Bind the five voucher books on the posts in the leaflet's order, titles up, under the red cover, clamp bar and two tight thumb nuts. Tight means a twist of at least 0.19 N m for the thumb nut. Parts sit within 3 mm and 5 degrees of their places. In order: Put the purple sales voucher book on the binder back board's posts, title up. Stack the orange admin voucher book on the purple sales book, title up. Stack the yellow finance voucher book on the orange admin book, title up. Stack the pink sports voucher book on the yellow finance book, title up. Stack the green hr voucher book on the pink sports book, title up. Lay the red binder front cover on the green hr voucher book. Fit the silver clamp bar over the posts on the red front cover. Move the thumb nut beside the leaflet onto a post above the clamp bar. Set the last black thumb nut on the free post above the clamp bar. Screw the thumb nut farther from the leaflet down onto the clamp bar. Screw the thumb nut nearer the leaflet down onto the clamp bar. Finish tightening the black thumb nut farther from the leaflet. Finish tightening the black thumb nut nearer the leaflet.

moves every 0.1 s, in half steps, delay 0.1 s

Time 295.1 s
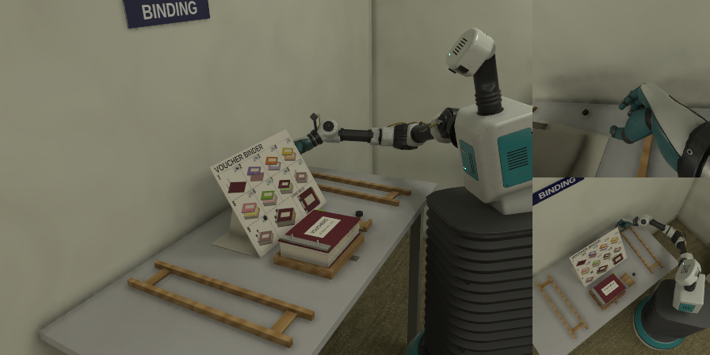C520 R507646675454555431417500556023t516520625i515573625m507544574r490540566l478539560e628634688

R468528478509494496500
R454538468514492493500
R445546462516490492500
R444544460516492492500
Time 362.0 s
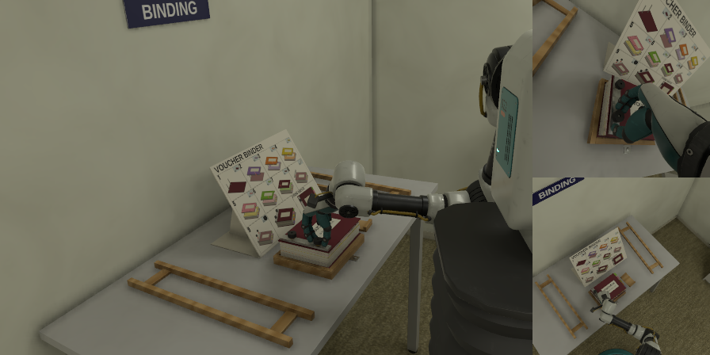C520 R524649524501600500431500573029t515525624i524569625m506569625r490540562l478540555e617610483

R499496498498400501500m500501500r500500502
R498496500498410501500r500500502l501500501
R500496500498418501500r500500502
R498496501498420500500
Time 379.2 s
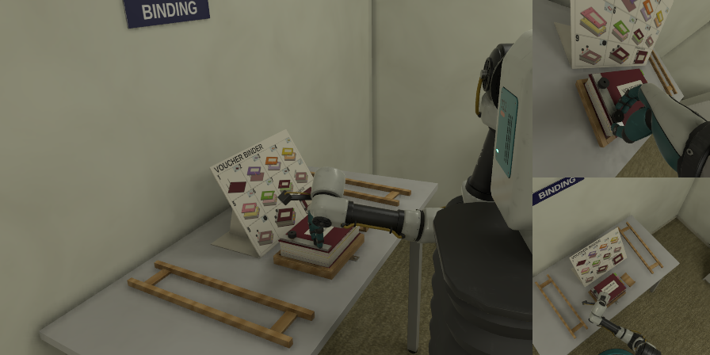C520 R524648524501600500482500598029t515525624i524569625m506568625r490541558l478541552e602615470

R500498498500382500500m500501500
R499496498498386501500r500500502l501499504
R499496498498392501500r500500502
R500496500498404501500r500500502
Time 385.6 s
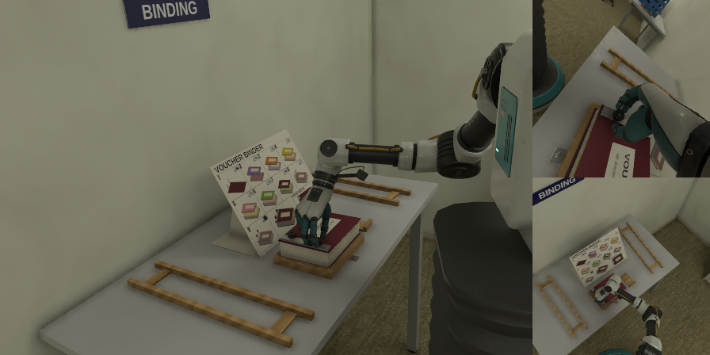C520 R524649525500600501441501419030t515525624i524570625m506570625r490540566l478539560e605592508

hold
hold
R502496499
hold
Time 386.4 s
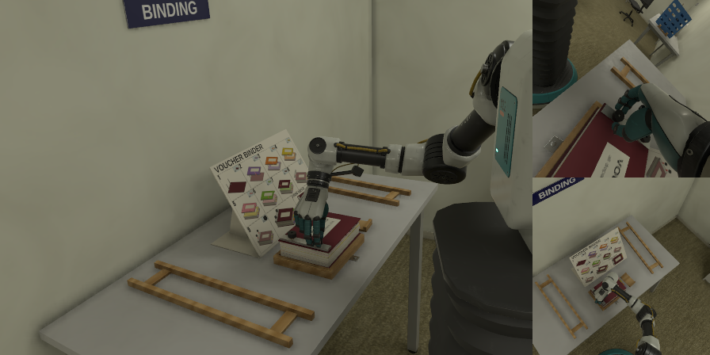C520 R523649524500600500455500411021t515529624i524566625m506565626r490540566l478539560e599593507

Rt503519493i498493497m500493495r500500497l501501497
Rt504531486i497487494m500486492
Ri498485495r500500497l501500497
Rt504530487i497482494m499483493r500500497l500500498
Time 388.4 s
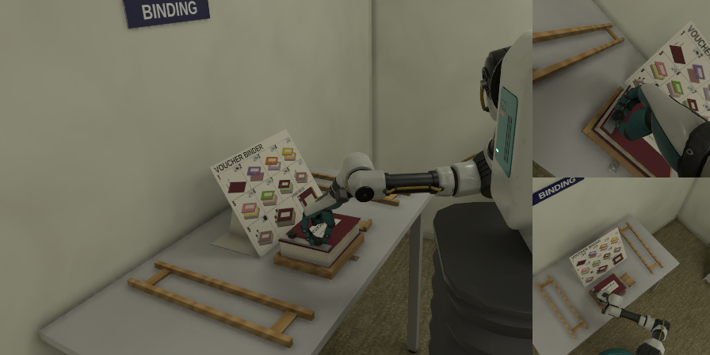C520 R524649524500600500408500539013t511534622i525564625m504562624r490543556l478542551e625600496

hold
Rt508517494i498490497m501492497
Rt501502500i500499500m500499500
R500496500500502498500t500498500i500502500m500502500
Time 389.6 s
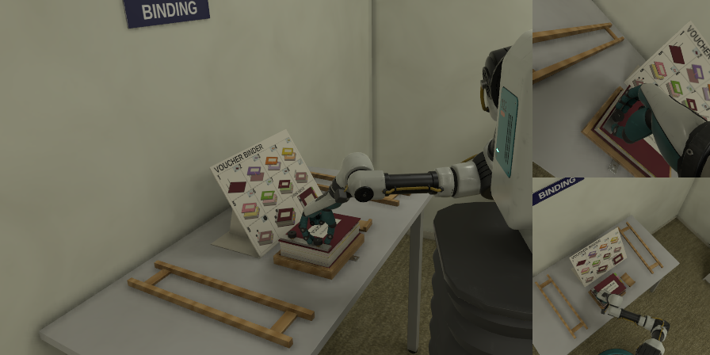C520 R524648524501600500406500534030t514524624i524569625m506569625r490540563l479540556e625600496

R500498500500424500500r500500502
R500496500500418500500r500500502l500500501
R499496498498418500500l500500501
R497494497498426500500
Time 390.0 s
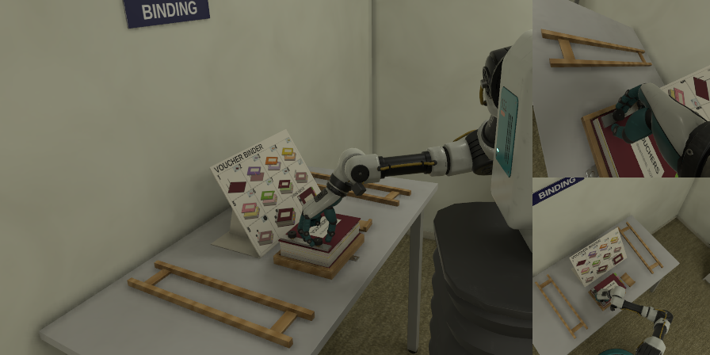C520 R524649524501600501402501481030t514524624i523569625m506569625r490540565l478540558e624590507

R497494495498438501500
R499488496498458501500t501498500i500502500m500502500l501499501
R500480498498480500500
R496470501500490500500i500501500
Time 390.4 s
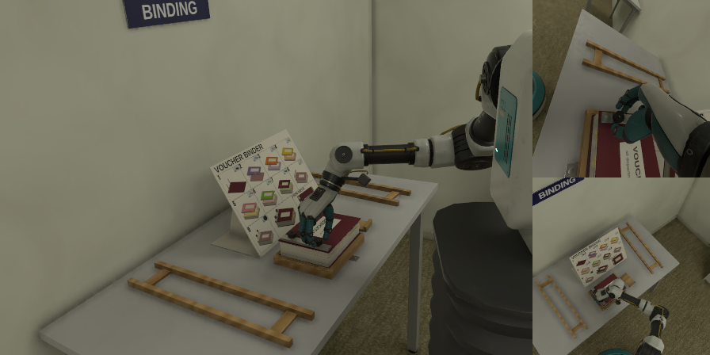C520 R524648524500600500416500446032t515524624i523570625m506570625r490540566l479539559e617588511

R488462505500488500500
R476468515500480500500
R463482524500472498500
R457496525500466498500
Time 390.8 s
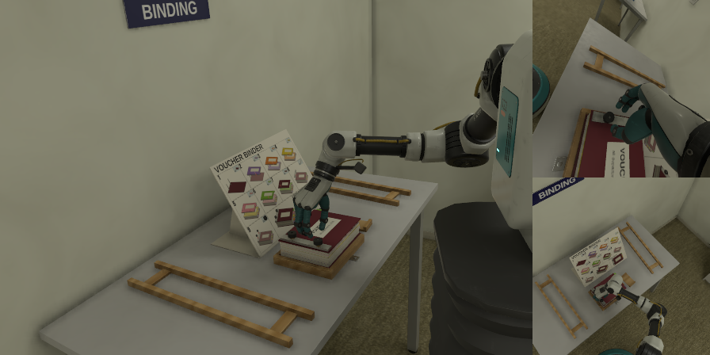C520 R521642527500600500422500437033t515523624i523571625m506571625r490540566l479539559e612586512

R455498524500464500500
R457498527500464500500
R457496527502464500500
R462502520502466500500
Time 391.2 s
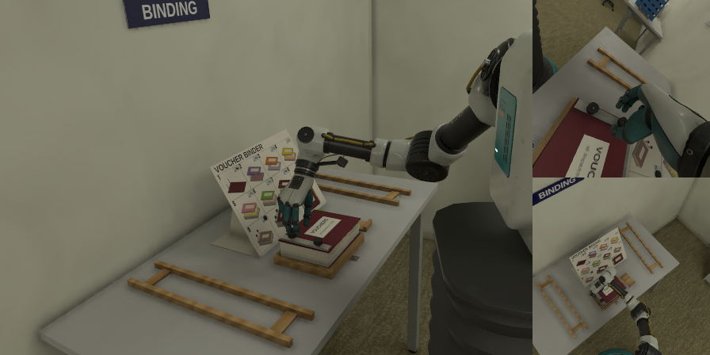C520 R512642533500600499441500419033t515523624i523571625m506571625r490540566l479539559e590590508

R474516514502474499500
R486524507500484498500
R496526501
R502518499
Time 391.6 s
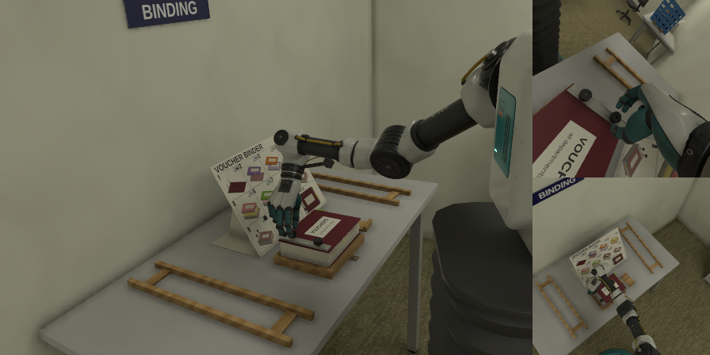C520 R506646536501600499455500411033t515523624i523571625m506571625r490540566l479539559e569585503

R505508497
hold
hold
hold
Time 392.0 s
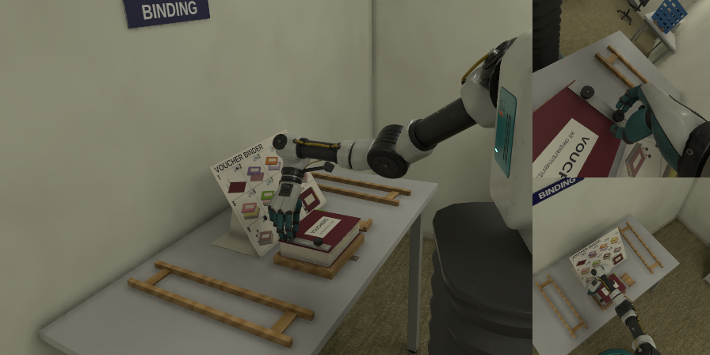C520 R506648536501600500455500411033t515523624i523571625m506571625r490540566l479539559e567584503

R501496496
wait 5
R505494495
hold
hold
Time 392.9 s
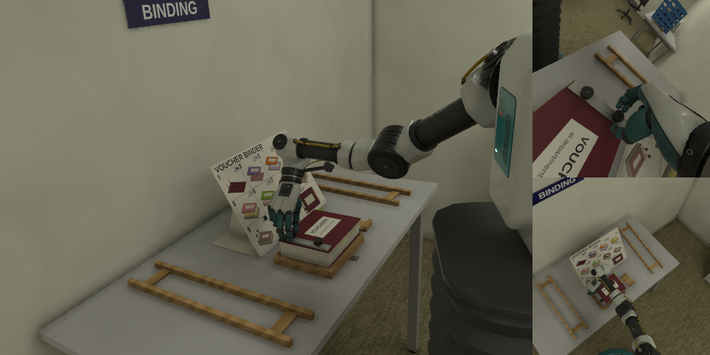C520 R507648535501600500455500411033t515523624i523571625m506571625r490540566l479539559e568584503

hold
R503496497501500502500t500504500i500495500m500496500
hold
Ri500495500m500496500
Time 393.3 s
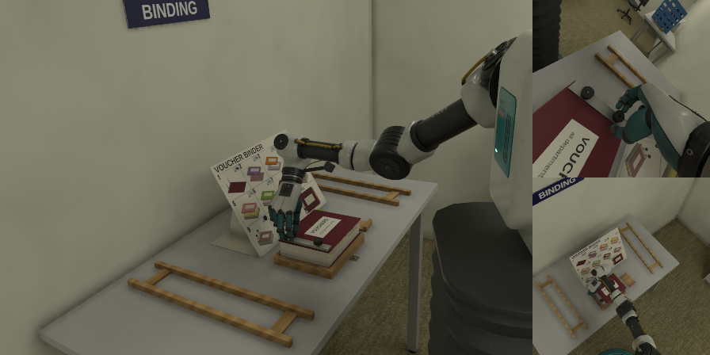C520 R507648535500600500455500411029t515524624i523568625m506569625r490540566l479539559e569585503

Rt500503500i500496500m500496500
Rm500496500
Rt500503500i500499500
Rt500503500
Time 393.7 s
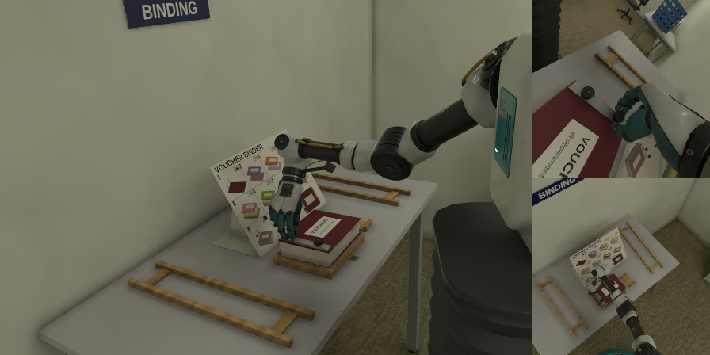C520 R507648535500600500455500411022t515528624i524565626m506564625r490540566l479539559e569585503

R502496499500502500500t500501500i500498500
Rt501511497i499492498m500494498r500500498l500500499
Rt502521493i498487496m500489496r500500497l500500497
Rt502523491i498486495m500488494
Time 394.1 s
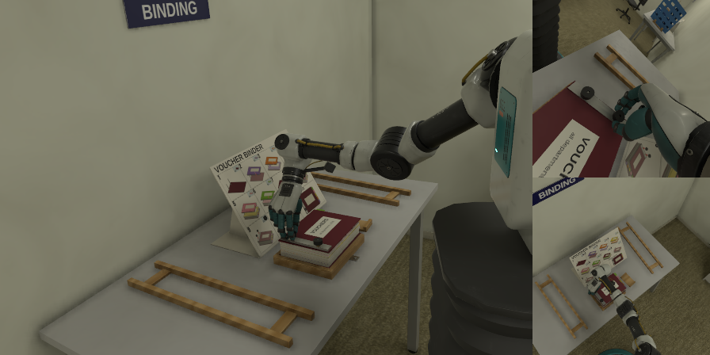C520 R507648535500600500454500411018t516531624i524563626m506563625r490540565l479539559e569585503

Rt502521492m500488495r500500497l501501497
Rt501519494i498488496m499490496r500500497
R503494497500508500500t501516495i498489497m499491497r500500497l501501498
R504494499500522500500t501515495i498490497m499492497r500500497l500500498
R504496499502546500500t501513496i499491497m500493497l500500498
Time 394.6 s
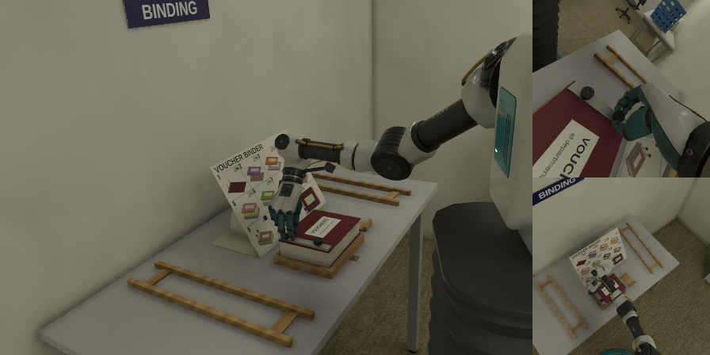C520 R507648535500600500452500412016t515531624i524563625m506562625r490540561l479540555e570586503

R504496499502570500500t501511497i499492498m500494498r500501497l500500498
R504496499500584502500t501508498i499493498l500501498
R504496499500590502500m500494498
R505496497500592500500t502507498i498494498m500494498r499501499l500501499
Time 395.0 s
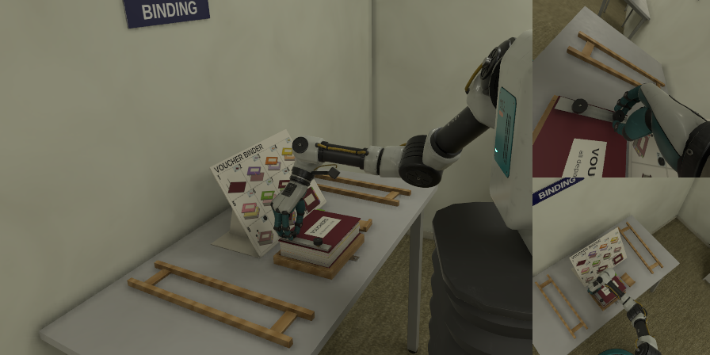C520 R507648535500600500420500440017t515531624i525563626m506563625r491541558l479541552e588593505

R503496497500592500500m500495498r499501499
R503496497500590502500t501506499
R503496497501588502500r500501499
R503496495502590500500t501508498i499493498m500494498
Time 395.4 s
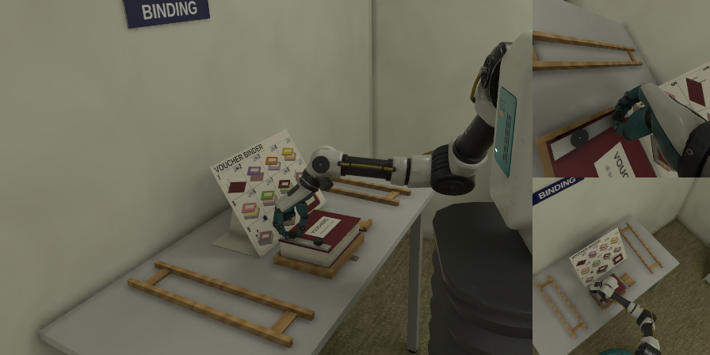C520 R507648535500600500400500500018t515531624i524563626m506563625r490542557l478542551e603599501

R503496497500596500500r500501499
R503496497500604500500
R501496496502612499500t501507498
R501496496502616499500
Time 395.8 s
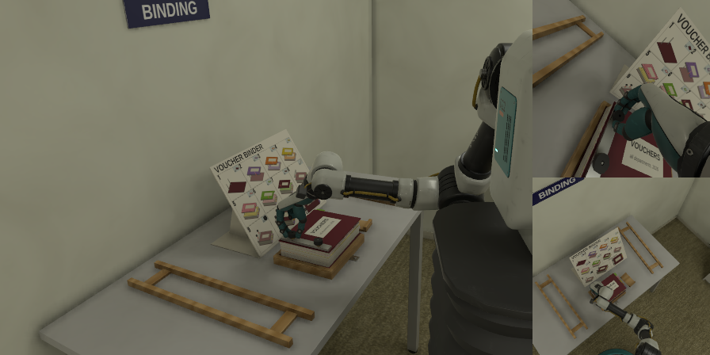C520 R507648535499600499422500562017t515531624i524563626m506563625r490543556l478542551e600608488

R501496496500618498500
R501496496500618498500t501506498i499494498m500495498
R499496496500620498500m500496498
R499496496500614498500t501504499i499497499m500498499
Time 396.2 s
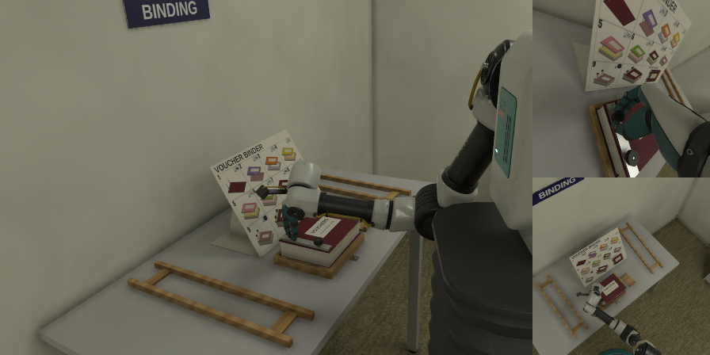C520 R507648535499600499492501600018t515530624i524563625m506563625r490543556l478542551e582610475

R499494496500596498500t500501500i500500501m500499500
R501494496500560498500t500499500i500502500m500502500
R501494496500500498500t500497500i500504500m500504500
R503496495500446498500t501495500i500505500m500505500
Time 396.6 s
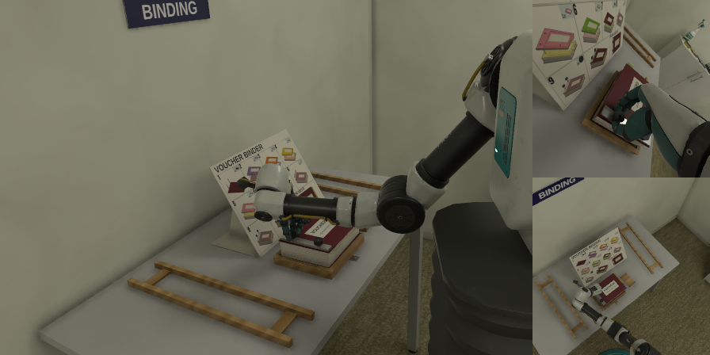C520 R507648535499600500554501584020t515529624i524564626m506564626r490543556l478542551e564603473

R505496497502408500500t501497500i500504500m500503500
R505496497502390500500t500498500i500503500m500503500r500499502l500499502
R504496499500382500500m500501500r500498504
R502496499500382500500r500499503l500498505
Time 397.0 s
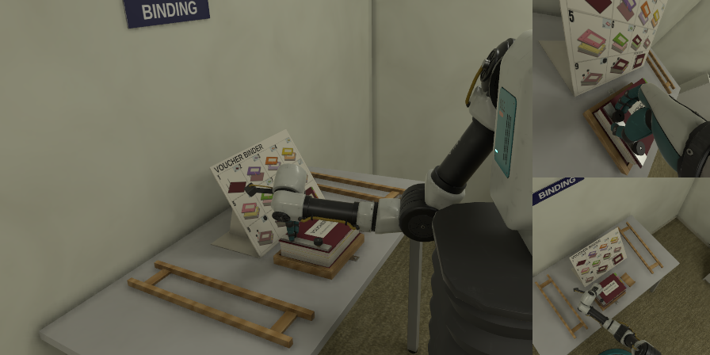C520 R507648534500600500502500600029t516525624i524569626m506569625r490542556l478541552e579610473

R502496500500382500500r500499506l500499503
R500496500500386502500
R500496500500390502500r500499504l501500502
R500496498500398502500r500500502
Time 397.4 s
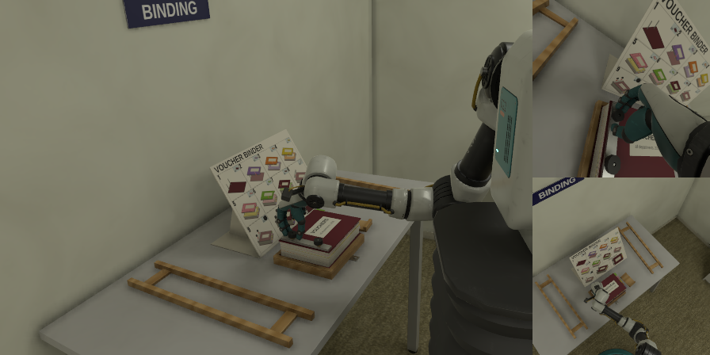C520 R507648535501600500428500569030t515525624i524570626m506569626r490540563l478540556e598609486

R500496500500404502500r500500502
R500496500498410501500l500500502
R500496502498412500500
R498496501498414500500
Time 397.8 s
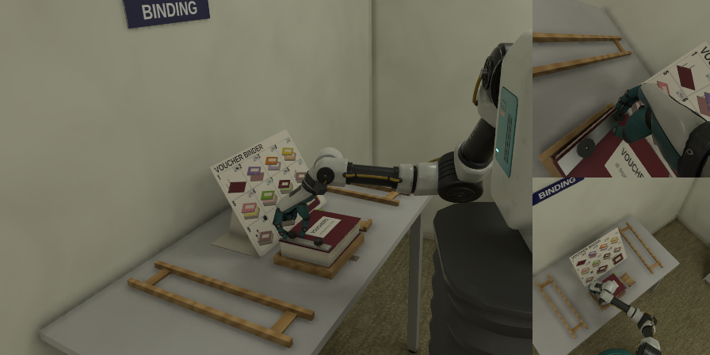C520 R508648535500600501400500506030t515525624i524570626m506569626r490540565l479539558e604600500

R498494501498414500500l500500501
R498494500498414500500
R498494500500412500500
R499496498500412502500t500504501i500494500m500495500
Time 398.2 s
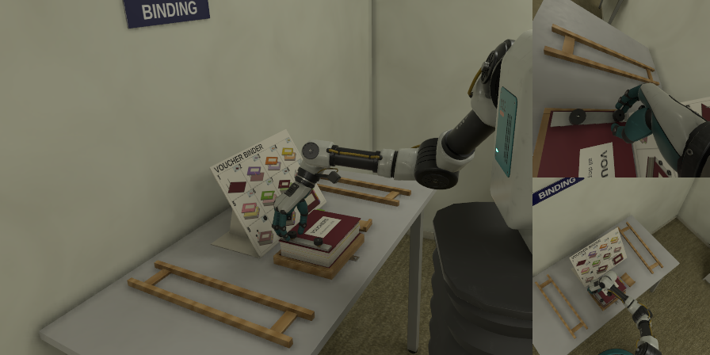C520 R507648536501600501415501448030t515525624i524570626m506569626r490540566l478539559e591594505

R499496496498428500500
R499494496498452500500i500494500m500494500
R503494497500490498500t500503499i499497499m500499499
R504494499502524499500t500510497i499494498m500496498r500500498l501500498
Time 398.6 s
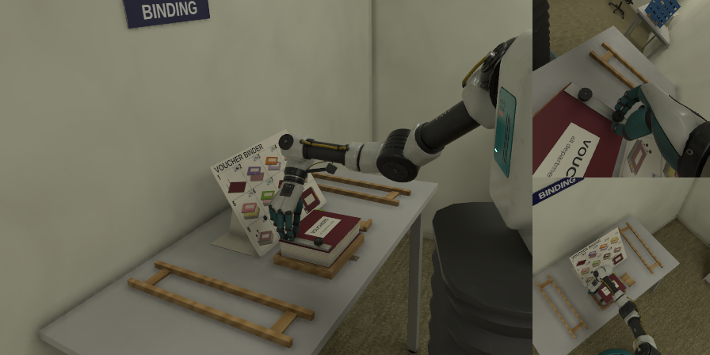C520 R506648535499600500450499413022t515528625i524565626m506564626r490540566l478539559e571586503

R506496499502558500500t500507498i499496499m500498499r500500497
R506496499500578500500t501506498i499495498m500497499l501500497
R505496497500588500500t502510497i498492498m500495498r500500497
R503496497500592502500t503512497i498490497m500493497r500500497l500500498
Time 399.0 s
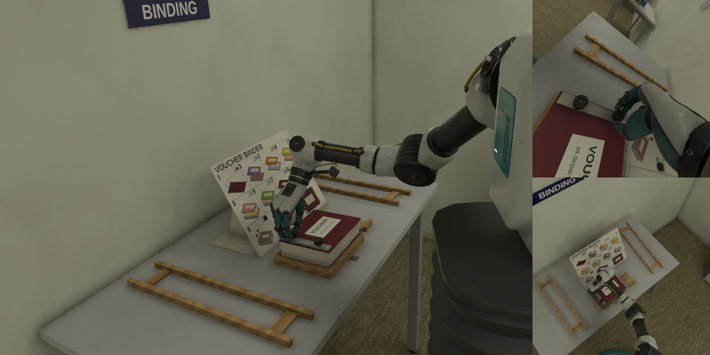C520 R507648536500600501425501434018t514531624i524565626m506564625r490540563l479539557e585592505

R503494495500592502500t503515495i498489496m500491496l500500498
R503494495500590502500i498488496r500500497l500501498
R501494494500588502500i498489496l500501498
R499494494501590502500r500501497l500501498
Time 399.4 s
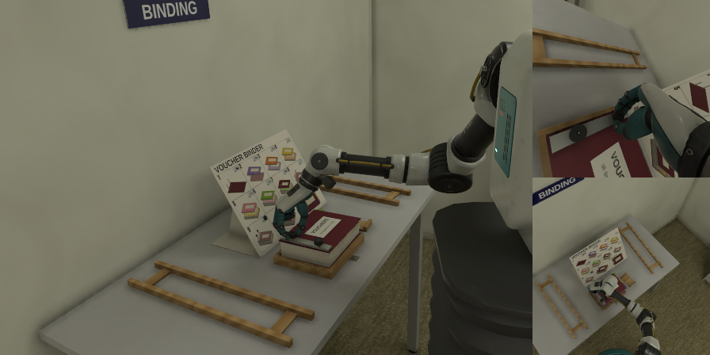C520 R507648535501600500400501491017t514532623i524565625m506563624r490540560l479540554e602598502

R499494494502596500500t504515495m499492497l500501498
R499494496502600500500l500501498
R499494496502608500500t504516495i499489497r500501499
R499494496502614500500
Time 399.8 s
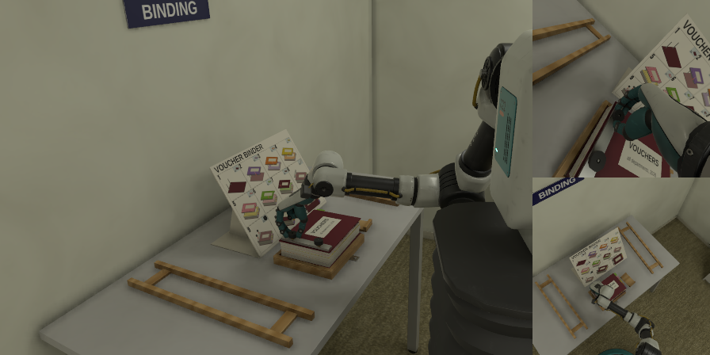C520 R508648535500600500416500554017t514532623i523565625m506563624r490541557l478541552e602607490

R497494495502618500500
R497494497500618500500r499501499
R497494497500618500500t504515495m500494497
R497494497502618499500t503512496i498491497m500495498
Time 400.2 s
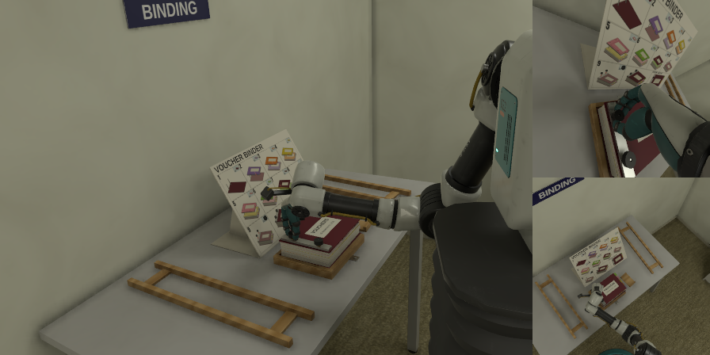C520 R508648535499600499482501598016t515532623i525564625m505562624r490542557l478542551e585611475

R497494497502606499500t501505498i499497499m500498499
R497492497502584499500t499500500i500501500m500501500r501499500
R498492500500530498500t500498500i500503500m500503500
R499494498500472500500t501497500i500505500m500504500
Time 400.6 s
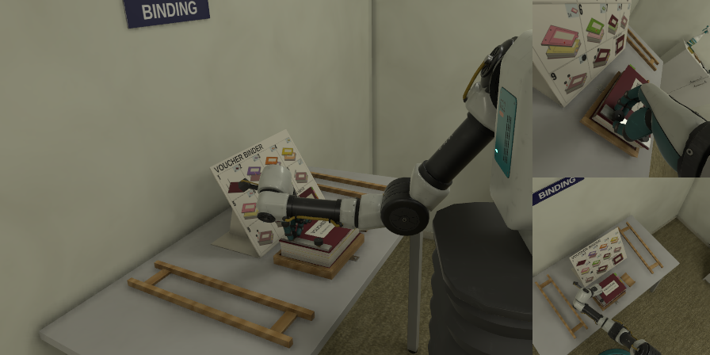C520 R507648534499600500552500585018t513530623i524565625m505563624r490542556l478542551e565603473

R502496499500424500500
R505496497500396500500t501498500
R504496499502386500500m500501500r500500502l500499501
R502496499502384500500t501498501m500502501r500499504
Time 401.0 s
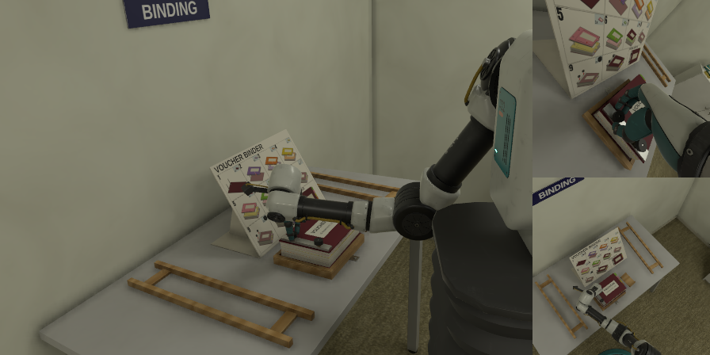C520 R507648535500600499512501599026t514527623i524569625m505567624r491541556l478542551e576609473

R502496499500382500500t500498501m501502501l501498505
R500496498500382502500r499499506l500499504
R500496498500386502500t500499500m501501500
R500496500500394502500i499500500m500501500r500500504l500500502
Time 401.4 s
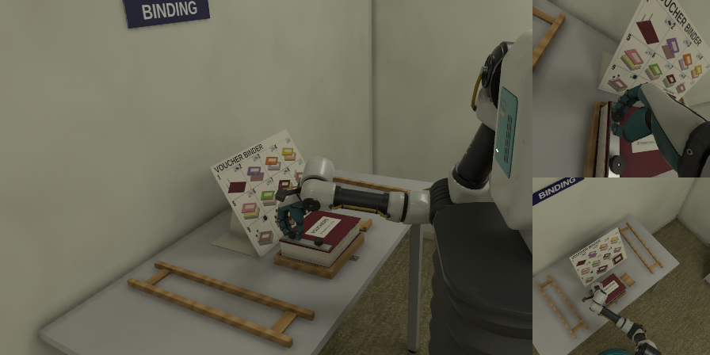C520 R507648535501600500435500576029t515525624i524570625m506568625r491540561l479539555e596610483

R500496500500400502500r500500502
R500496500498408501500r500500502l501500502
R500496500498412500500
R498494501498414500500l500500502
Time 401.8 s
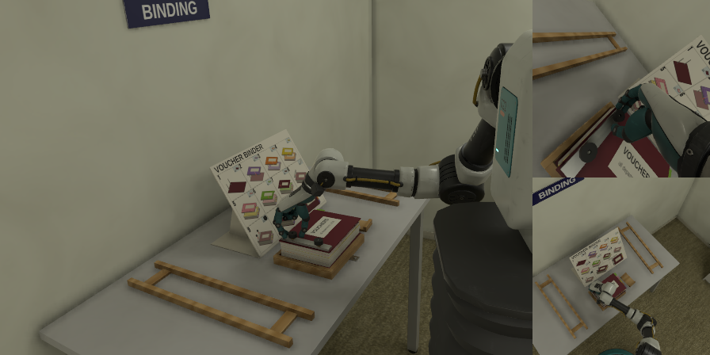C520 R508648535500600501401500515030t515525624i523570625m506569625r490540565l478539557e604601498

R500496502498412500500
R500496502498412501500
R498496500498412501500
R498494500500412500500
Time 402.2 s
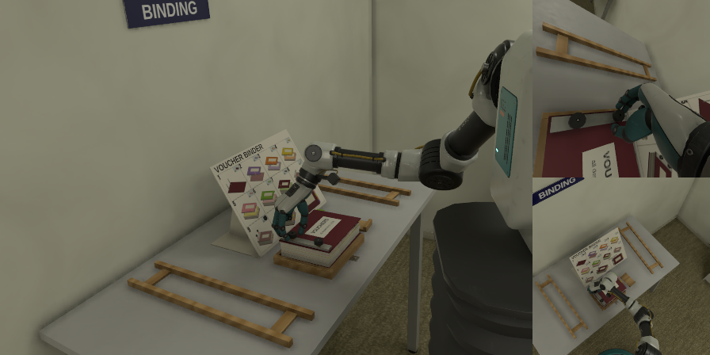C520 R507648536500600501411501454030t515525624i523570625m506569625r490540566l478539559e594594505

R497494497500420500500t500505500i500496500m500495500
R499494496500438500500
R501494494499462498500i500495500m500495500
R503494495500484498500t500499500i501500500m501500500
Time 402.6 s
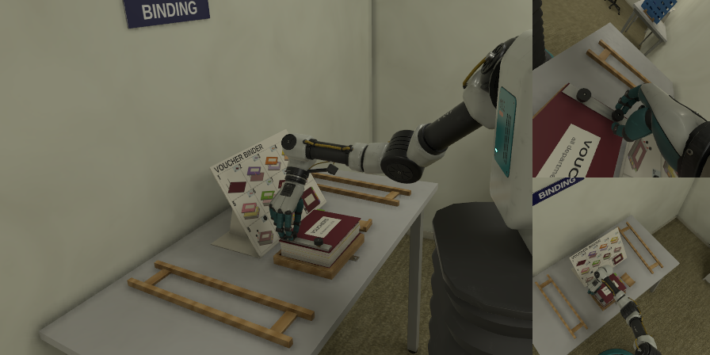C520 R507648536499600500448500415023t515528624i523567625m506566625r490540566l478539559e573587504

Rt501508498i500496499m500497499r500500499l501500499
R505496497t502521493i499490497m499491496r500500497l501500498
R502496499500500500500t504531488i498484495m499485494l501500497
Rt504527489r500500497
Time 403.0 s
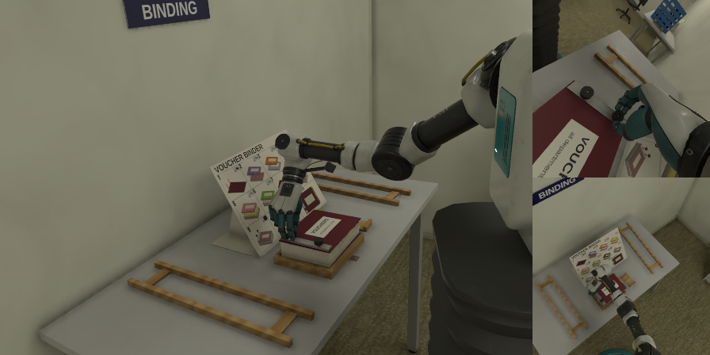C520 R507648535500600500454500411018t515532624i524565625m506564625r490540565l479539558e570586503

Rt504525490m500487495r500500497l500500498
R503496497500502500500t503521492i497487496m500490496r500500497l500500498
R503496497500516500500t502518494i497490497m500492497r500500497l500501498
R505498497500534498500t502515495i498491497m500494497r500500497l501501498
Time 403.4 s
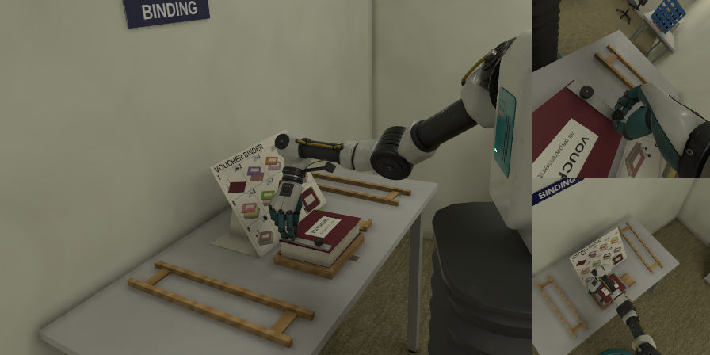C520 R507648536500600500454500411016t515533624i525565625m506562624r490540561l479540555e569585503

R505498497502558499500t502512496i499493498m500495498l500501498
R505498497502578500500t502510497i499494498m500496498r500501498l500501498
R505498497500588502500t502508498r500501498l500501498
R505498497500592502500t502511497i498492498m499494498
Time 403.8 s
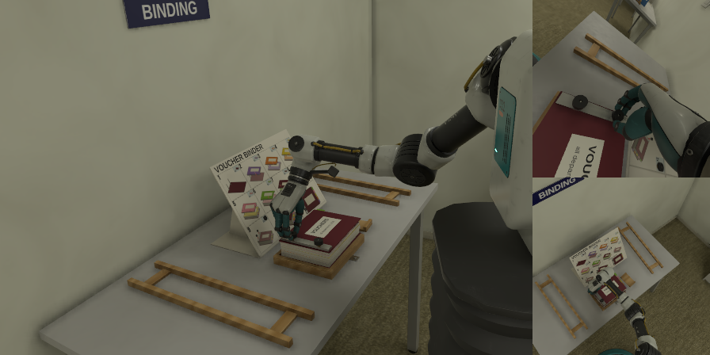C520 R507648536501600501425501434017t514532624i524565625m507563625r490540558l479541553e585592504

R503498495500592500500t503515496i498491498m499493498r500501499
R501498494500590502500t503515495m500493497
R501498494500588502500r499502499
R501498496502590500500t504513496m500494498
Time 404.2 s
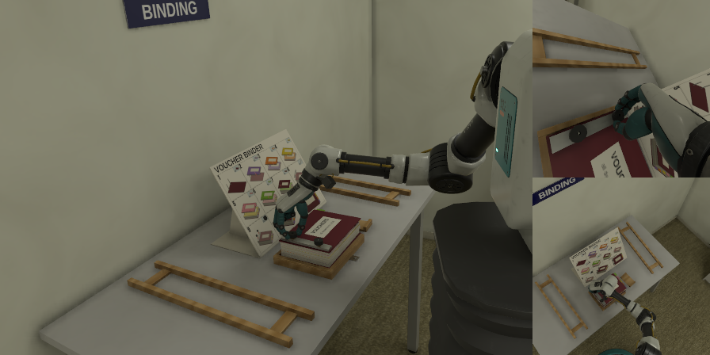C520 R507648535501600500400501492017t513532624i524565625m506563625r490541557l479542551e602598502

R499498496502594500500t504512497i499492498
R499498496502600500500t504511497
R499498496500608500500m500495498
R497498495500614498500t503510497i499493498
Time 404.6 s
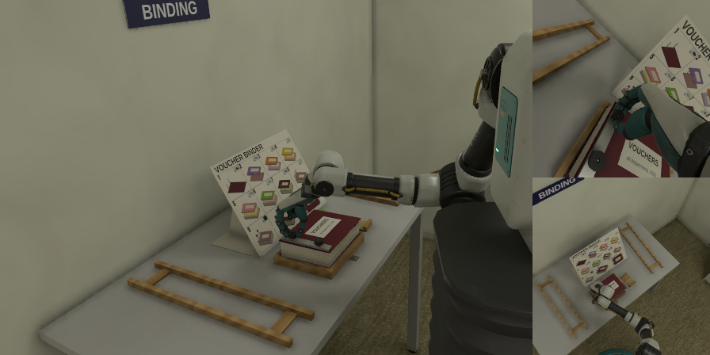C520 R508648535500600500416500554017t514532624i524565625m506562625r490542556l478542551e602607490

R497498495502618499500m500496498
R497498495502620499500t503509497i499494498
R497498497502618499500t503510497
R497498497500618498500t502509498m500497499
